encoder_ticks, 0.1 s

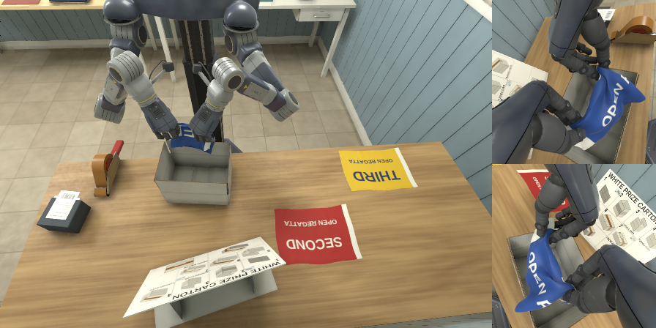R joints 6 66 -38 94 56 -112 24, 444 11 1126, -26 0 -97, 74 65 -20, 0, tips 16 40 125, 22 53 127, 4 51 125, -12 47 121, -28 49 109. L joints 35 71 -49 101 77 -105 17, 443 111 1125, -26 -1 -97, -74 64 20, 0, tips 16 -36 125, 21 -52 126, 4 -51 126, -13 -47 122, -28 -49 109. Torso joints 629. Base. Camera 959 259 1745, -54 0 -84, -5 100 3
2113,2801,1621,3123,2688,775,2318,0,16,40,125,22,53,127,4,51,125,-12,47,121,-28,49,109,2443,2857,1494,3193,2923,852,2242,0,16,-36,125,21,-52,126,4,-51,126,-13,-47,122,-28,-49,109,629,0,0,2048

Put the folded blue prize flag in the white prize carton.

2130,2796,1596,3122,2691,803,2313,0,16,58,119,20,42,122,5,47,123,-12,48,122,-28,49,109,2456,2856,1468,3193,2920,879,2233,0,16,-53,118,20,-41,122,4,-46,124,-13,-48,122,-27,-50,109,628,0,0,2048
